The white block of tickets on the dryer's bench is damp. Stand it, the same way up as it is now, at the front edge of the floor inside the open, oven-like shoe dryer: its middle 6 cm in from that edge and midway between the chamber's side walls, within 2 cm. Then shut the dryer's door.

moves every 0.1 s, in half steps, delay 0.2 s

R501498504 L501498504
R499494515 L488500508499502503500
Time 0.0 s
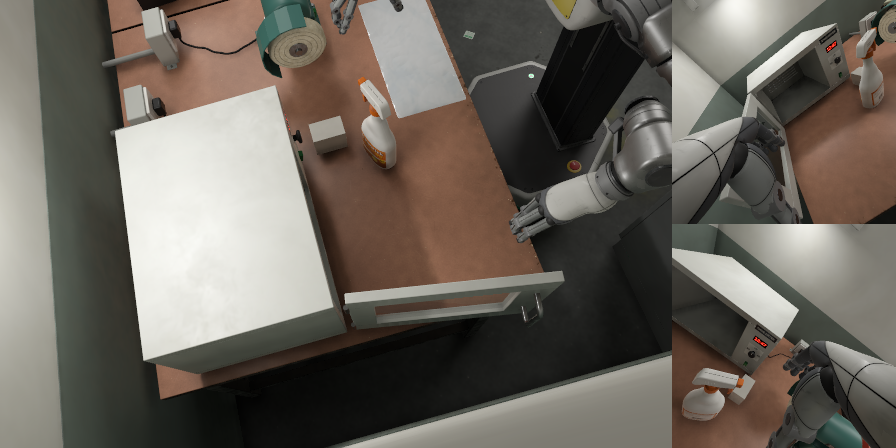C569 R494726441500600500403500476104t509490633i525612635m507613635r489613631e505681533 L572747337500600500597500524104t509510633i525388635m506387635r489387631e667749350

R494488532 L465502514496504508500
R487480555 L441504525495508510500
R483474574 L421506536493512515500
R481470585 L409506544489516518500
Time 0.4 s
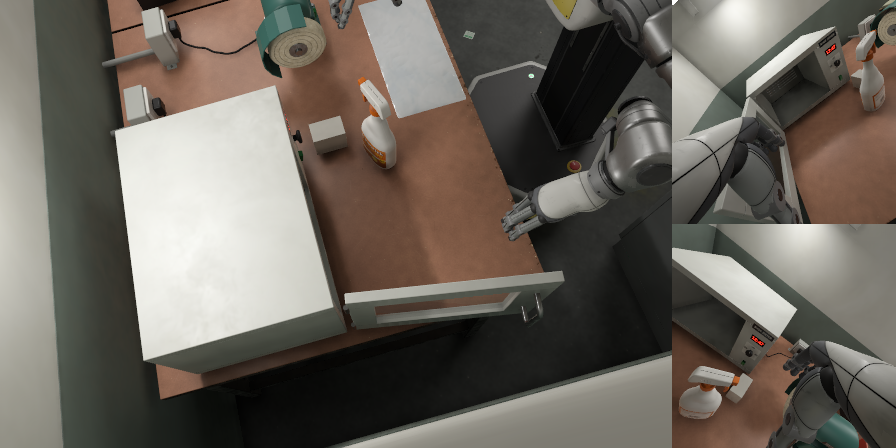C569 R493724446500600500403500476104t509490633i525612635m507613635r489613631e505680539 L565748339496600498598504521104t509510633i525388635m506387635r489387631e664748348

R480470589 L407504549489516518500
R480468589 L408500551489516517500
R480468589 L406496553487516517500
R481470587 L408492557488518519500
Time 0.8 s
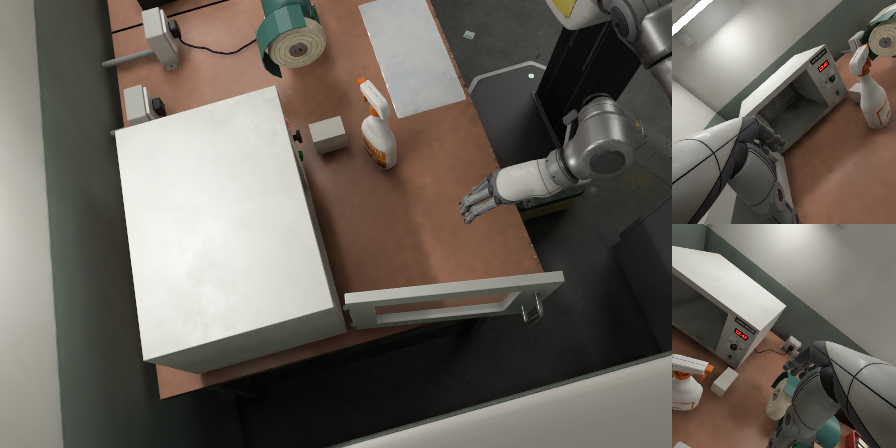C569 R488717464500600500403500476104t509490633i525612635m507613635r489613631e506679557 L545750348485599492598516510104t509510633i525388635m506387635r489387631e655746344

R482472582 L409492561488518519500
R486474568 L411490562485516518500
R489482553 L414488563484516516500e418482484
R494490532 L415484565486518515500e407496488
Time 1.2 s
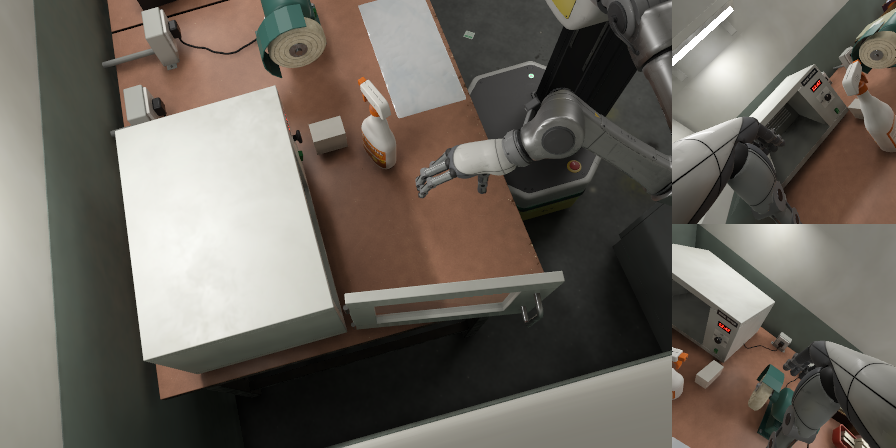C569 R484712481500600500403500476104t509490633i525612635m507613635r489613631e509679573 L525748360472595485596527496104t509510633i525388635m506387635r489387631e642739340

R498494513 L415484565487518513500e396514493
L415482567486516513500
L417482571486514513500
L418482575487514511500
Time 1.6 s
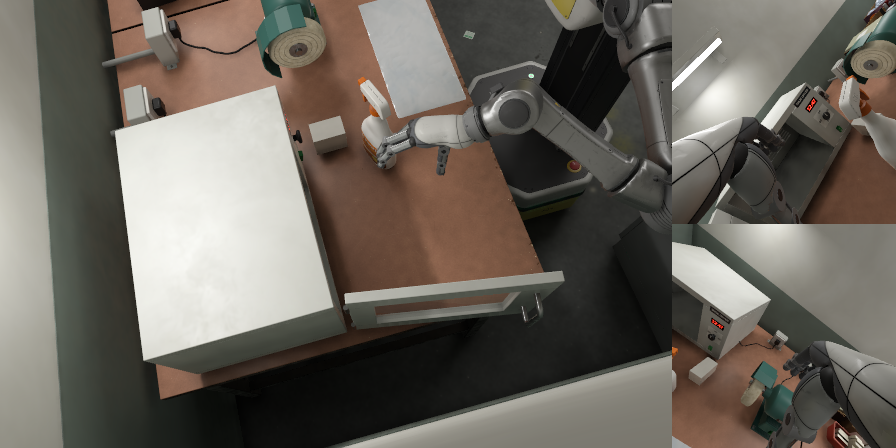C569 R483710484500600500403500476104t509490633i525612635m507613635r489613631e510680576 L509746371464591480593533483104t509510633i525388635m506387635r489387631e628739338

L419482579486512509500
L422482580486510509500
L422482580487510506500
L424484579487508505500
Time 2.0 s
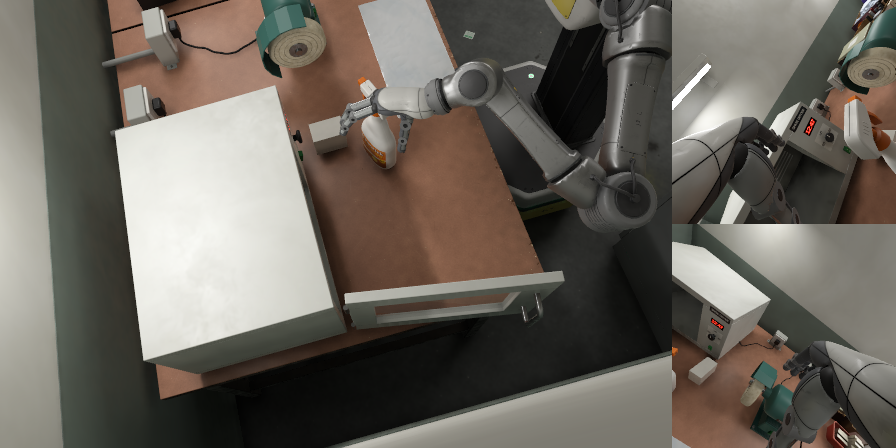C569 R483710484500600500403500476104t509490633i525612635m507613635r489613631e510679576 L492743386456586474589537472104t509510633i525388635m506387635r489387631e603744341

L427488582487506505500
L427492584488504502500
L428496586490502501500
L431504587491498499500
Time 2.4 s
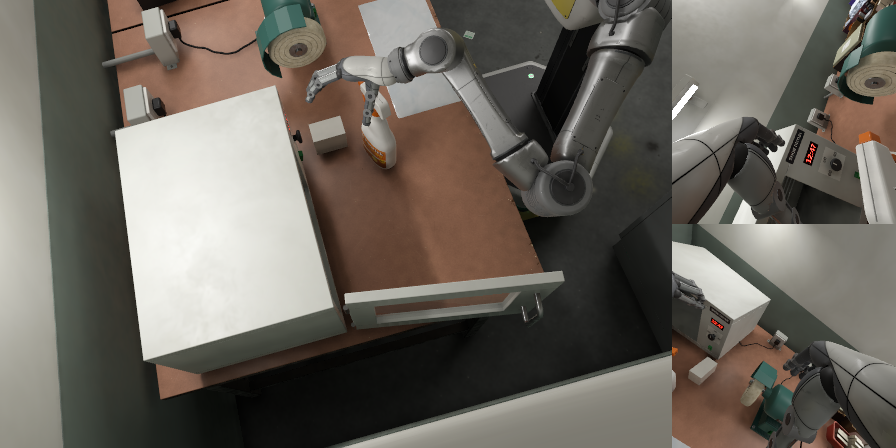C569 R483710484500600500403500476104t509490633i525612635m507613635r489613631e510679576 L475740402453582469586536464104t509510633i525388635m506387635r489387631e578747350

L435514588490496497500
L442530583492494496500
L449550579492492496500
L463572566494488494500
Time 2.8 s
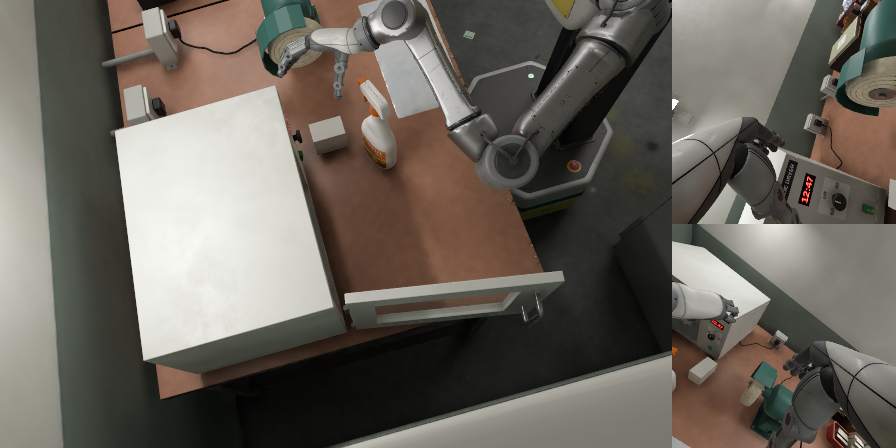C569 R483710485500600500403500476104t509490633i525612635m507613635r489613631e510679576 L459743421456581462588531464104t509510633i525388635m506387635r489387631e553747369

L479590550494484489500
L493600530495482487500e481538549
L503604516497478486500e490540539
L511606502501474485500e497544535
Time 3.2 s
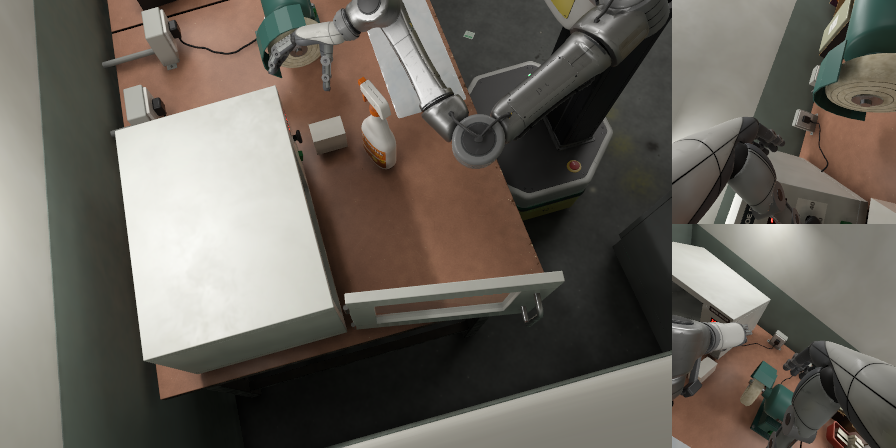C569 R483710485500600500403500476104t509490633i525612635m507613635r489613631e510679576 L454758432465582455593524471104t509510633i525388635m506387635r489387631e546752380

L515604495502472482500
L518594490502472480500
L517584488502472480500
L514566487502476482500
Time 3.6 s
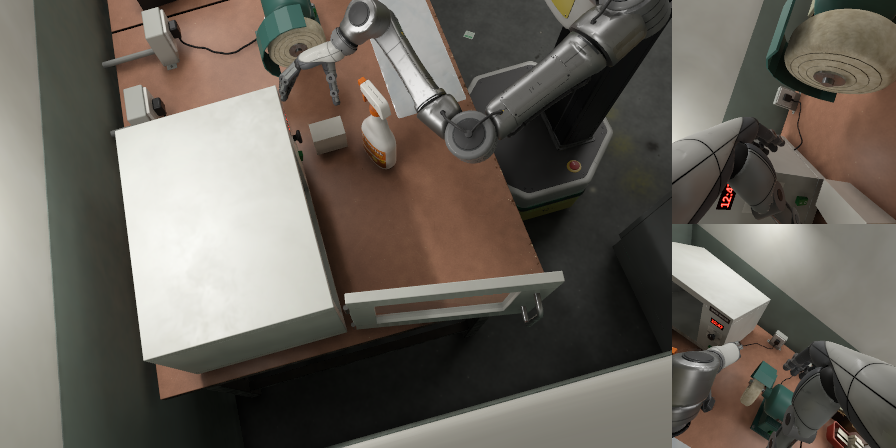C569 R483710485500600500403500476104t509490633i525612635m507613635r489613631e510679576 L457783431487585450599511492104t509510633i525388635m506387635r489387631e545763390

L511546490502480487500
L508526493501488491500
L505510496
L504500499
